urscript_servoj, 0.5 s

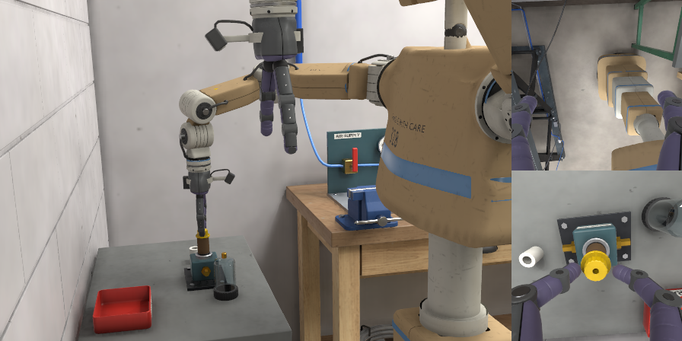R joints 94 46 -112 64 -74 11 27, 443 -460 997, 0 0 -100, 15 99 0, 33, tips 0 -25 146, 0 25 146. L joints 153 11 -140 81 -77 64 -131, 394 246 1334, 0 0 -100, 0 -100 0, 126, tips 0 75 146, 0 -74 147. Torso joints 635. Base. Camera 560 1031 1457, -17 -96 -21, -98 18 -4
servoj([1.6399, 0.8029, -1.9517, 1.1128, -1.2885, 0.1845, 0.4776]) # right
rq_move(188) # right
set_thumb([0.000, -0.025, 0.146]) # right
set_index([0.000, 0.025, 0.146]) # right
servoj([2.6641, 0.1872, -2.4353, 1.4095, -1.3363, 1.1165, -2.2833]) # left
rq_move(0) # left
set_thumb([0.000, 0.075, 0.146]) # left
set_index([0.000, -0.074, 0.147]) # left
set_torso([0.635])
set_base([0.000, 0.000, 0.0000])

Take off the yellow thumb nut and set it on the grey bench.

servoj([1.6458, 0.8005, -1.9703, 1.1141, -1.2766, 0.1982, 1.5390]) # right
rq_move(187) # right
set_index([0.000, 0.025, 0.147]) # right
servoj([2.6677, 0.1893, -2.4407, 1.4201, -1.3177, 1.1161, -2.2678]) # left
set_torso([0.637])
set_base([0.000, 0.000, 0.0004])
